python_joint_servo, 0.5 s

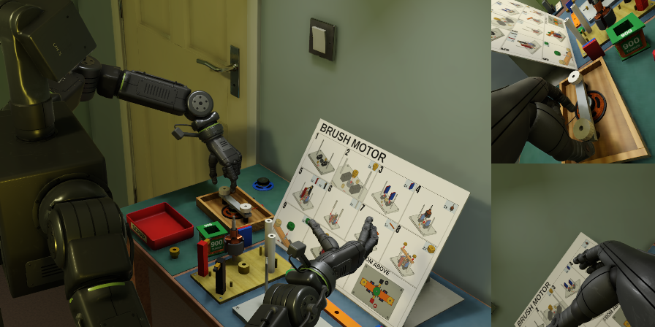R joints -6 53 -3 125 33 -6 116, 505 -220 250, 43 89 16, 90 -43 1, 81, tips 13 -10 103, 18 89 104, 3 90 105, -11 90 102, -24 88 86. L joints 91 64 -110 86 127 -49 -65, 522 305 68, 0 0 -100, -37 93 0, 30, tips 13 -10 105, 13 -69 105, 5 -37 63, -8 -34 55, -18 -33 50. Torso joints 669. Base. Camera -99 -1059 884, 40 80 -45, 90 -45 0
right.servo_j([-0.099, 0.917, -0.045, 2.179, 0.568, -0.107, 2.027])
right.gripper.move(0.081)
right.move_thumb(0.013, -0.010, 0.103)
right.move_index(0.018, 0.089, 0.104)
right.move_middle(0.003, 0.090, 0.105)
right.move_ring(-0.011, 0.090, 0.102)
right.move_little(-0.024, 0.088, 0.086)
left.servo_j([1.593, 1.114, -1.927, 1.499, 2.219, -0.862, -1.130])
left.gripper.move(0.030)
left.move_thumb(0.013, -0.010, 0.105)
left.move_index(0.013, -0.069, 0.105)
left.move_middle(0.005, -0.037, 0.063)
left.move_ring(-0.008, -0.034, 0.055)
left.move_little(-0.018, -0.033, 0.050)
torso.move(0.669)
base.move(0.000, 0.000, 0.000)

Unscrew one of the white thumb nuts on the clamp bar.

right.servo_j([-0.101, 0.917, -0.045, 2.178, 0.567, -0.105, 2.026])
left.servo_j([1.498, 0.997, -1.848, 1.288, 2.317, -1.117, -1.524])
left.move_ring(-0.009, -0.034, 0.055)
